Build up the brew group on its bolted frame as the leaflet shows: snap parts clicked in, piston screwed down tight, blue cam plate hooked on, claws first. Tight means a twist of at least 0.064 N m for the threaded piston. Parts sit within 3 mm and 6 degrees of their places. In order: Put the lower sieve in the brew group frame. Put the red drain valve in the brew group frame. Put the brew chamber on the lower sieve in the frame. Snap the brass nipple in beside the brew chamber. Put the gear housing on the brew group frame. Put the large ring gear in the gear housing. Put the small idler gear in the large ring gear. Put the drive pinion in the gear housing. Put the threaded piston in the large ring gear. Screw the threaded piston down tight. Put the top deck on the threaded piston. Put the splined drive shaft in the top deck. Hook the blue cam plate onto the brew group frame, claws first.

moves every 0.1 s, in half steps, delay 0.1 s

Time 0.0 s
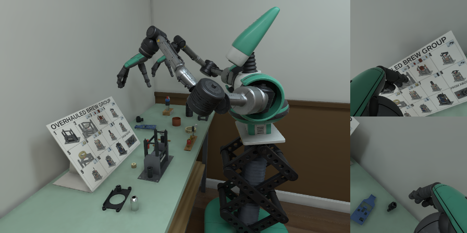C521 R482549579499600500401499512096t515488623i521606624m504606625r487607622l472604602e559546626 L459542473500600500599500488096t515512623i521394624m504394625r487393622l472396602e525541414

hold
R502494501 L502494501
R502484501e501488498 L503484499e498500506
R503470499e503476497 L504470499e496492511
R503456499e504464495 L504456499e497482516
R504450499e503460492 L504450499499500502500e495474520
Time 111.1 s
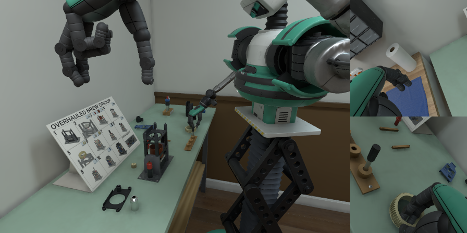C521 R530625556500600500402500478002t515539624i524555626m506556625r491541558l479540553e614519555 L480508324500600500600500491081t515501624i524406626m507405626r490460566l478461559e572508310

R466396499498506493500
R462390500497506490500r500502499l500501500
R463388498497508490500
R462386500496508492500
R464386500496508492500
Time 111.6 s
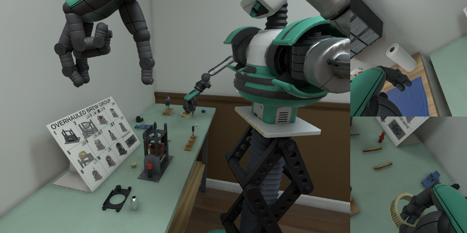C521 R523599556506600498402506484002t515539624i524555626m506556625r490543556l478542551e613503556 L480508323500600500600500491081t515501624i524406626m507405626r490460566l478461559e572508310

R464386500496508492500e504486495
R462388500497506490500e497492501
R461388501497506490500e485496507
R462386500497508490500e477494511
R461388495496508492500
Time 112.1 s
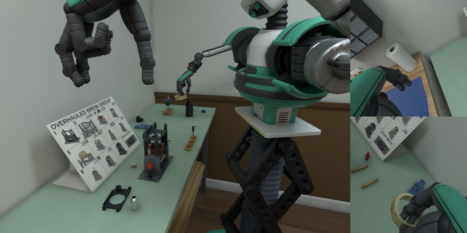C521 R514571555513599495401513490002t515539624i524555626m506556625r490543556l478542551e612498556 L480508323500600500600500491081t515501624i524406626m507405626r490460566l478461559e572508310

R458396481496510492500
R452406460496510492500
R450426436498512495500
R449454415497512497500
R450478400498512499500
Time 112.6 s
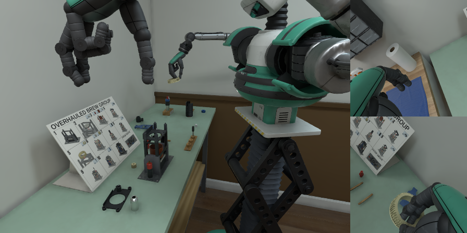C521 R504546548519598491402518498002t515539624i524555626m506556625r490543556l478542551e602497560 L480508324500600500600500491081t515501624i524406626m507405626r490460566l478461559e572508310

R453492392498510499500
R455498391499510502500
R455502391499512502500
R460506391499512502500
R465514388499512504500
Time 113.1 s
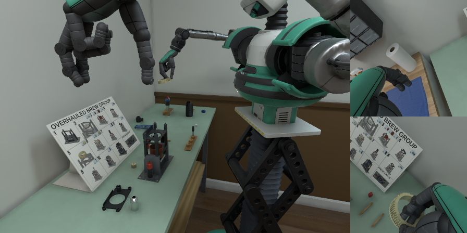C521 R492543522518598489402519508002t515539624i524555626m506556625r490543556l478542551e583500565 L480508323500600500600500491081t515501624i524406626m507405626r490460566l478461559e572508310

R473524389500512506500
R483536390504510508500
R495548392506510508500
R502558397505510510500e405556469
R508562399504508512500e410554460
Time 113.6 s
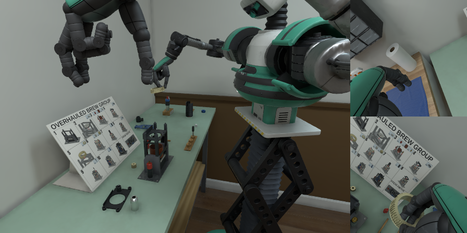C521 R486549497513599489402514516002t515539624i524555626m506556625r490543556l478542551e556513563 L480508324500600500600500491081t515501624i524406626m507405626r490460566l478461559e572508310

R509564401506508513500
R511566400507508511500
R511566402507508511500
R508564405507508511500
R507566413507508511500
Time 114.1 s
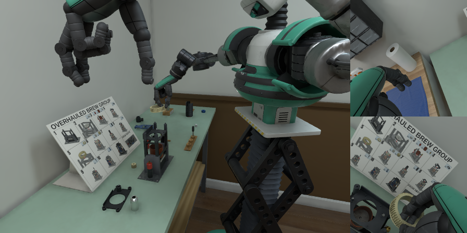C521 R488566469502600493403503525002t515539624i524555626m506556625r490543556l478542551e534529548 L480508324500600500600500491081t515501624i524406626m507405626r490460566l478461559e572508310

R501566430506506508500e455548429
R494566458504504506500e478532454
R490552480
R494528494499500502500
hold
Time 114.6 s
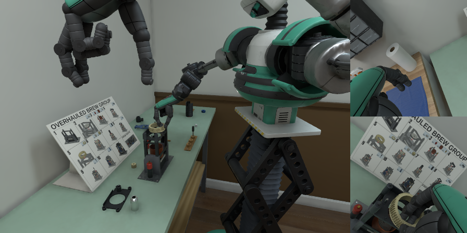C521 R488582454496600498405496530002t515539624i524555626m506556625r490543556l478542551e524541533 L480508323500600500600500491081t515501624i524406626m507405626r490460566l478461559e572508310

hold
hold
hold
hold
R497502501501500504500
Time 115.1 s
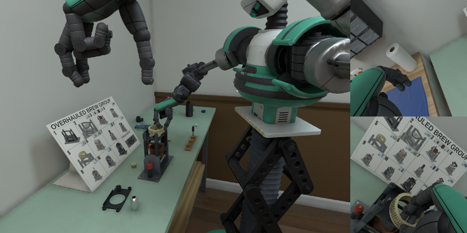C521 R487583454495600497405496529002t515539624i524555626m506556625r490543556l478542551e525541533 L480508323500600500600500491081t515501624i524406626m507405626r490460566l478461559e572508310

R495506502499500508500
R495510502t501515495i498491496
R497512501499500504500
R499514502
R500516500
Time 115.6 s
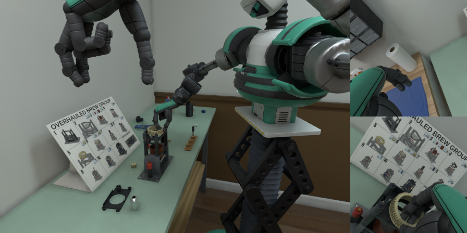C521 R486585454491600497405492529002t514538624i523554625m506556625r490543556l478542551e525542534 L480508323500600500600500491081t515501624i524406626m507405626r490460566l478461559e572508310

R500512500
hold
hold
hold
Rt501508497i500496498m500496498
Rt500499500i500499500m500499500
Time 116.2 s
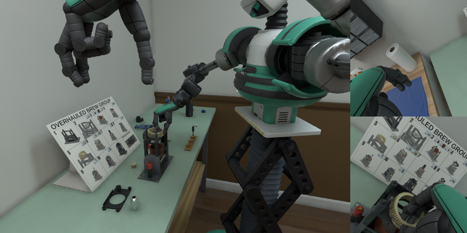C521 R486587454491600497405492530002t514538624i523555625m506556625r490543556l478542551e526542534 L480508323500600500600500491081t515501624i524406626m507405626r490460566l478461559e572508310

Ri500501500m500501500
Rt500499500i499502500m500502500
Rt500498500i500502500m500503500
Rt500497500i500503500m500503500
Rt500494500i500506500m500505500r500498504l501498502
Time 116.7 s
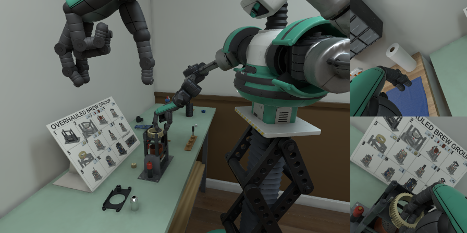C521 R486587454491600497405492530007t514536624i523557625m506559625r490543556l478542551e526542534 L480508323500600500600500491081t515501624i524406626m507405626r490460566l478461559e572508310

Rt501495500l500499503
Ri500504500r500498507l501498505
Rt501499500r500500504l500499503
Rr500500504
Rr500500502l500500502
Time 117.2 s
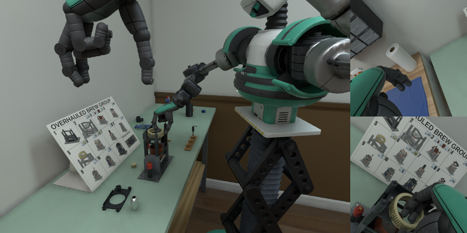C521 R486587454491600497405492530018t515530624i523563625m506563625r490541562l478540556e526542534 L480508323500600500600500491081t515501624i524406626m507405626r490460566l478461559e572508310

Rr500500502
Rr500500502
Rl500500502
R500494500r500499501
R500470500r500499501
R500448500l501500501
R499456502
